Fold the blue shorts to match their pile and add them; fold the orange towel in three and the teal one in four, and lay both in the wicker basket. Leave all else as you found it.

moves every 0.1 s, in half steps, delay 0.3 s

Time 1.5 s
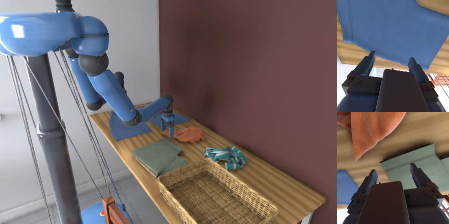C524 R497683580500600500548500412094e451623514 L408668662500600500548500412094e381633591

hold
R499494502501504498500
R503488505499510496500
R504478509498518493500
R506470514496526491500
R506466514496530491500
R506466514497530489500
R506466514497530489500
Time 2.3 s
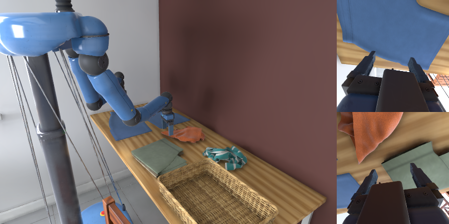C524 R498678582505600498536497407094e451622516 L408668662500600500548500412094e381633591

R507466512497530489500
R509464513497530489500
R508464515497530489500
R506466514496530491500
R506466514497530489500
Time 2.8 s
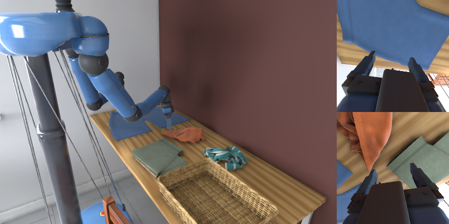C524 R500668586514599493506492401094e451619521 L408668662500600500548500412094e381633591

R504466514497530489500
R504466514497530489500
R507464512497530489500
R507464512497528489500
R504464514496528491500
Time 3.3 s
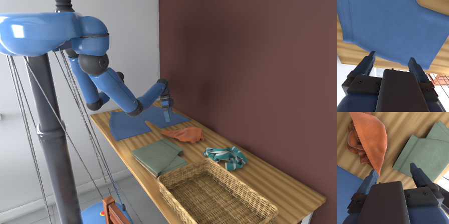C524 R502659590521596484476489404094e453614529 L408668662500600500548500412094e381633591

R504464514496530491500
R505464512497530489500
R504466514497530489500
R504466514497530489500
R504464514497530489500
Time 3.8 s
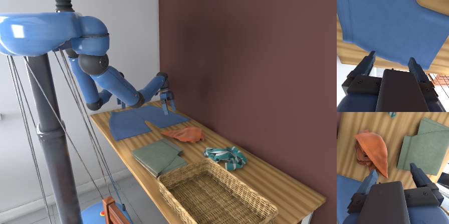C524 R503649594525593474448491415094e454606537 L408668662500600500548500412094e381633591

R505464512497530489500
R505464512497530489500
R504464514497530489500
R504466514496530491500
R503470511496526491500
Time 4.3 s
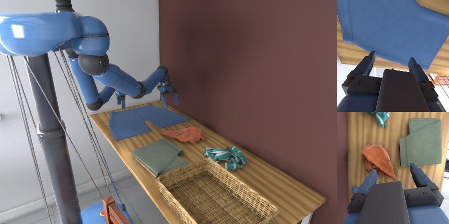C524 R504639597526589464425495434094e457594546 L408668662500600500548500412094e381633591

R502476509498518493500
R500486506499510496500
R499494502501504498500
hold
hold
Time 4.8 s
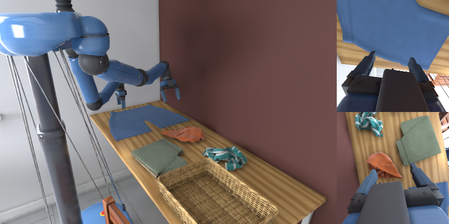C524 R505632600524586456413500451094e459580553 L408668662500600500548500412094e381633591

R502500499 L502498499
R509500498500492500500 L512494501500494500500
R519498499498484499495 L526488503500484500497
R530498496499478498500 L532488503502482501500
R534496497501474498500 L520494502502490499500
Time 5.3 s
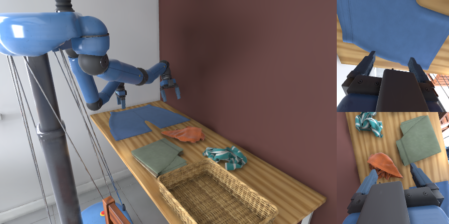C524 R506632600525587457414500450094e459581552 L409667662500600500550500413094e381633591

R524500496501482498500
hold
hold
L498500499
hold
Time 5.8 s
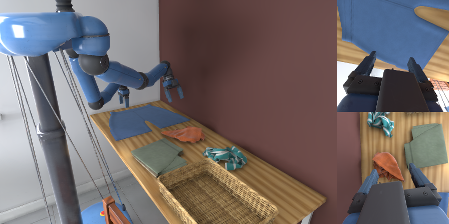C524 R512632600533586461423501436089e459586550 L414666662500600501557501418091e383633593

hold
hold
B500503500
B501512500
R498498501 B502524500
L496504507498500499500 B503535500
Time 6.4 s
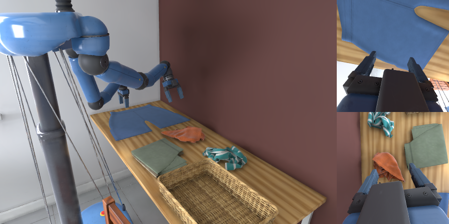C524 R512632600533586461423501436089e459586550 L414666662500600501557501418091e383633593

B503543500
B503547500
B504547500
B504542499
B503534499
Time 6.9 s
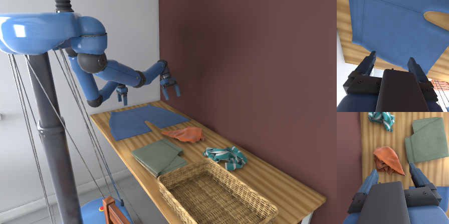C524 R505632615533586461423501436089e451586568 L407666678500600501557500418091e375633611

B501523500
B500511500
hold
L502494492 B500500500
B500501500
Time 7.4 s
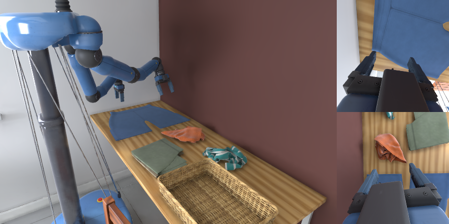C524 R497632634533586461423501436089e444586583 L398666696501600500557500418091e368633626

B501504500
B501505500
B501506500
B500507500
B500507500
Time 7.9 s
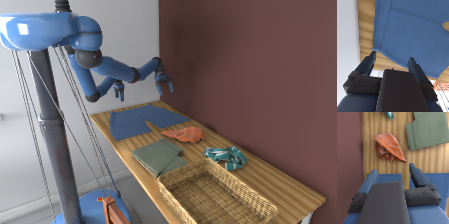C524 R497632633533586461423501437089e444586584 L399665696500600501557500418091e368633627

B500507500
B501508500
B501509500
B501509500
B501510500
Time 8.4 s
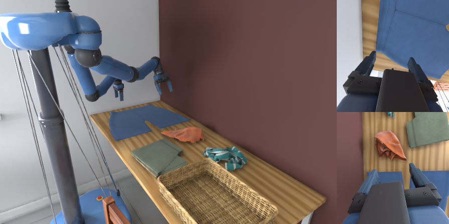C524 R495632637533586461423501437089e442586588 L397665700501600501557500418091e366633631

B501510500
B500510500
B500510500
B501510500
L500500500 B501510500
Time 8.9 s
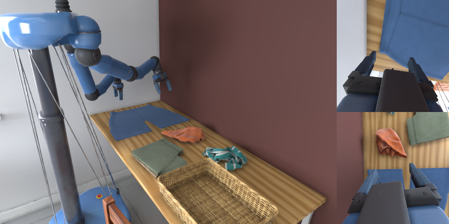C524 R493632642533586461423501437089e440586593 L395666705501600500557500418091e364633636

B501510500
B501510500
B501510500
B500509500
B500508500
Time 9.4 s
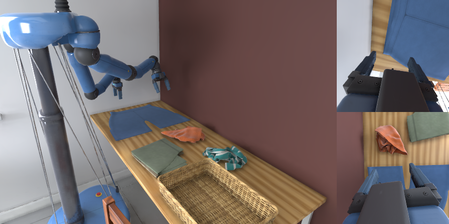C524 R491632647533586461423501437089e437586598 L392666710501600500557500418091e361633641

B501508500
B501508500
B501507500
B500505500
B500504500
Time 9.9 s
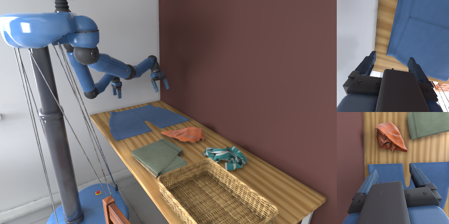C524 R488632651533586461423501437089e435586602 L390666714501600501557500418091e359633645

B500504500
hold
B500502500
hold
hold
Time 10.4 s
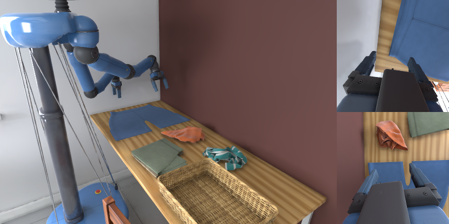C524 R487632654533586461423501437089e434586604 L389666717501600500557500418091e358633647

B500501500
B500502500
B501503500
B501504500
B500505500
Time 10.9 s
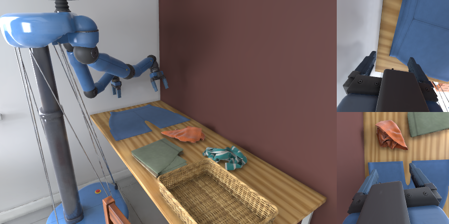C524 R487632655533586461423501437089e434586605 L389666717500600500557500418091e358633648

B500505500
B500504500
B500504500
B500504500
B501504500
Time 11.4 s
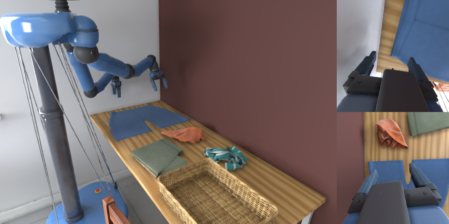C524 R486632657533586461423501437089e433586607 L388666720501600500557500418091e357633650

B501503500
B500503500
hold
hold
hold
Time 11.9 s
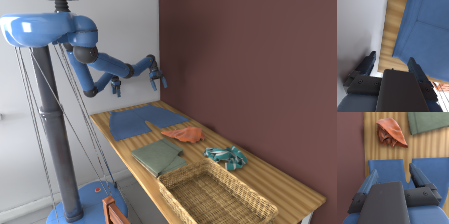C524 R485632659533586461423501437089e432586609 L387666722501600500557500418091e356633652

hold
hold
L500500500
hold
hold
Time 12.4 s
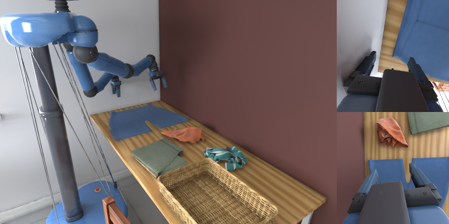C524 R485632659533586461423501437089e432586609 L387666721501600500557500418091e356633652

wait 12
R509500498500494500500 L516502494500498500500
R518500497498486499495 L537504488500494500497
R528500496498476499500 L557504481500492500500
R536500498498470499491 L571502477500490500494
R538502496498470499500 L572502479500488500500
R537500496499470498500 L568500486498486499500
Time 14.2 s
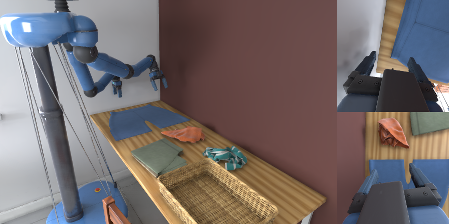C524 R488632659536586463428501431089e433588608 L392666720500600501559500419091e358632652

R532500497499472498500 L562498495498480499500
R532498499499474498495 L560496502500472500497
R530498496499476498500 L559492504501470498500
R530500496499478498500 L557488504501470498500
R530500496499478498500 L557484506500468500500
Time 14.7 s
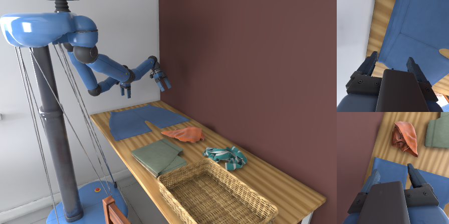C524 R498632658546585474450500413075e434594603 L412667716499600500571500430082e366630656

R528498496501476498495 L556482508500468500496
R528498497501476498500 L554480509501468498500
R528500497499476498500 L553478511501468498500
R528500497499476498500 L553478511500470500500
R528500497501476498495 L549476512500470500497
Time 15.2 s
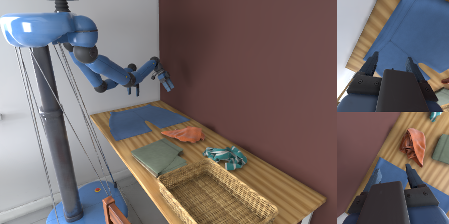C524 R506632657553583484471500404070e436599598 L428663718500600500589500455078e376625662

R528498497501478498500 L547476511501468498500
R527498499501478498500 L546476513501468498500
R530500498501474496500 L544474513500470500500
R529500500501472496495 L542474512500470500496
R531498500501472498500 L540472511500468500500
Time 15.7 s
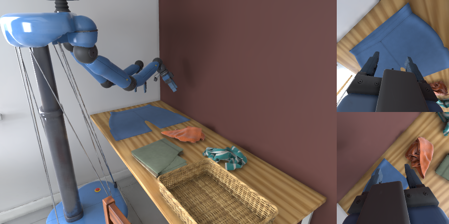C524 R514632656557582497494500400065e438602594 L442657721500600500599500484075e387617668

R530498502501472498497 L538470511500468500500
R529500502501474496500 L538468513501468498500
R529500502501474496497 L538464513501470498497
R530498502501472498500 L536462512500470500500
R530498502501472498497 L534462512500468500500
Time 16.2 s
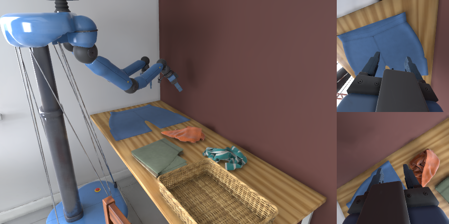C524 R523632657558581512520500402057e441605589 L453649725499600500599501515071e396607674

R530498502501472498500 L534460514500468500500
R529498502501472498500 L532458513500470500497
R522498502501478498500 L524466511501476498500
R516498502502486499500 L517476507501484498500
R508498502502492499500 L507486504500492500500
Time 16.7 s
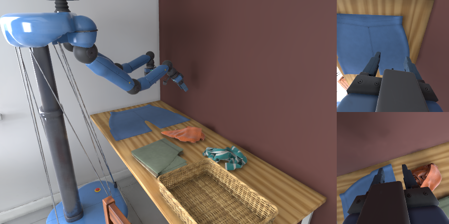C524 R531632658554579528546500411051e446604585 L463639729500600500590501544065e405595679

hold
hold
hold
B500504500
B501515500
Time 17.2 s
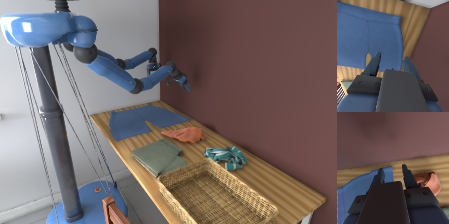C524 R534632658552579534554500416051e448603584 L466634730500600500585500553065e406591680

L499500502 B502529500
B503538499
B503537500
B502527500
B500511500
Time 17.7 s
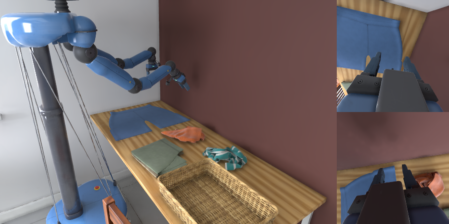C524 R531632666552579534554501416051e444603594 L463634738500600501585500553065e402591690

hold
hold
hold
hold
hold
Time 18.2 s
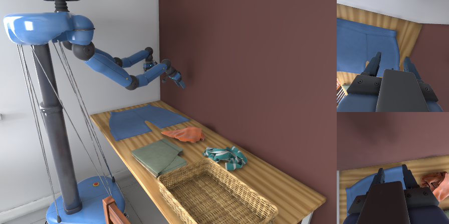C524 R527632674552579534554500416051e440603600 L459634746500600500585500553065e399591696

hold
hold
R502498492
hold
R502500494 L502498494 B500500500
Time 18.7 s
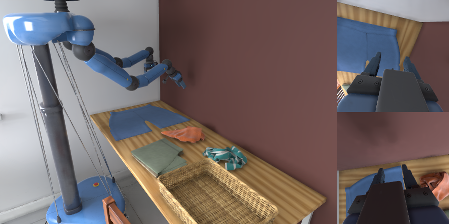C524 R526632675552579533554500416051e440603600 L459635748500600499585500553065e399591696

R498506501 L498506501
R496514507e500514500 L496516505e500514500
R498524506e500528500 L496526505e500526500
R500532500e500536500 L500534500e500536500
R501540496e500540500 L503538497e500538500
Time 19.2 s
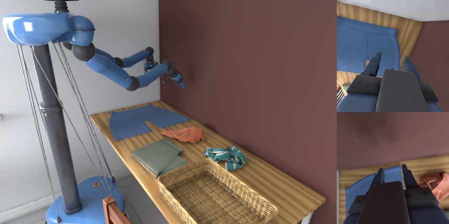C524 R527633674552579534554500416051e440605600 L459636746500600500585500553065e399593696

R501550496e498542499 L501548496e500542500
R501548498e500540500 L501546498e500542500
R500540500e500540500 L498542501e500540500
R498536501e500540500 L498538501e500538500
R498534501e500538500 L498536499e500538500
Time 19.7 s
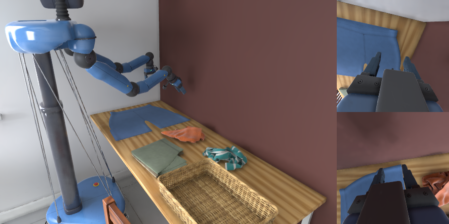C524 R527645674552579534554500416051e440616600 L459648746500600500585500553065e399604696

R500536500e500538500 L501536498e500538500
R501536498e500538500 L501536498e500538500
R501536498e500538500 L500534500e500538500
R500538500e500540500 L500538500e500538500
R498542499e500540500 L500542500e500540500
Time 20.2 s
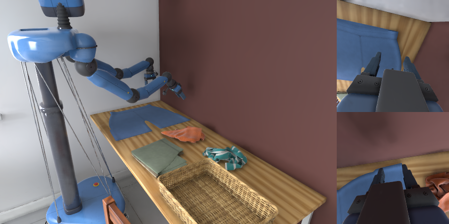C524 R527656674552579534554500416051e440626600 L459659746500600500585500553065e399614696

R498538499e500540500 L500538500e500538500
R500536500e500538500 L498536499e500540500
R500536500e502538501 L498534499e500540500
R500536500e500540500 L500536500e500538500
R500538500e500540500 L500540500e500540500
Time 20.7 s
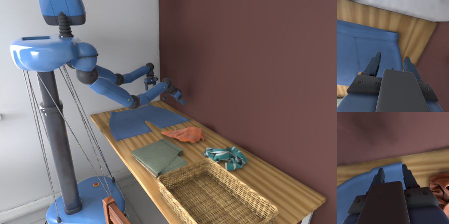C524 R527667674552579534554500416051e440638600 L459670747500600500585500553065e399625696

R500540500e500540500 L500542500e500540500
R500538500e500540500 L500538500e500540500
R498538499e500542500 L500538500e500540500
R498538499e500542500 L498538499e500542500
R500536500e500540500 L498534499e500540500
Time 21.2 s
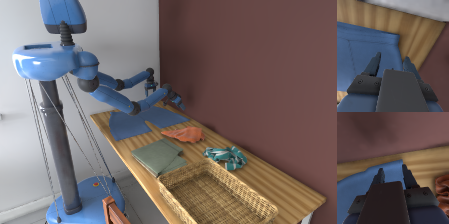C524 R527678674552579534554500416051e440649600 L459681747500600500585500553065e399637696

R500526500e502536501 L500526500e502534501
R500514500e502522501 L500514500e502520501
hold
hold
hold
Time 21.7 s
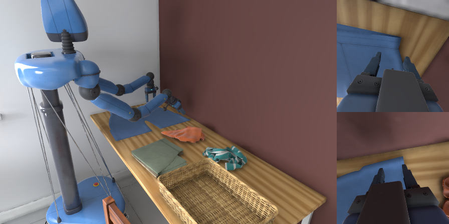C524 R527687674552579534554500416051e440658600 L459689747500600500585500553065e399646696

hold
hold
R506504502 L499504504
R511508505 L498506508500500500496
R516512511 L496510513
R521518512500498500500 L493516517500500500493
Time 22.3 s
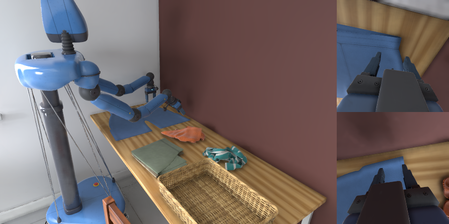C524 R527687675552579534554500416051e441658600 L459689747500600500585500553065e399646697

R521520512 L493520517
R520524510 L494522513500500500497
R516526509 L497522510
R512528508500498500500 L498526506
R510528507 L499530502
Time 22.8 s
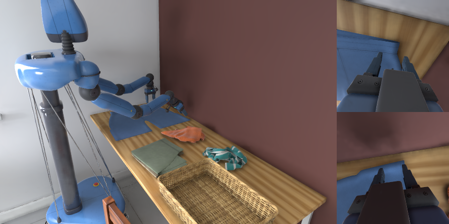C524 R532691678551579534555500416051e445652603 L458694751500600500585500553055e398645699

R507530504 L500530500
R506524502 L500524500
R502518501 L500518500
R500508500500500500497
L499504498
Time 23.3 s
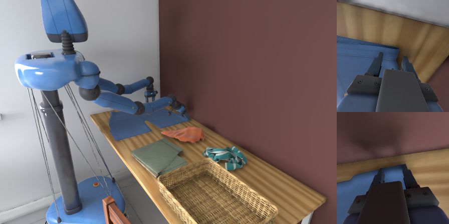C524 R535699679551579534556500417051e447647605 L457701752500600500585500553055e398645699

hold
hold
hold
hold
hold
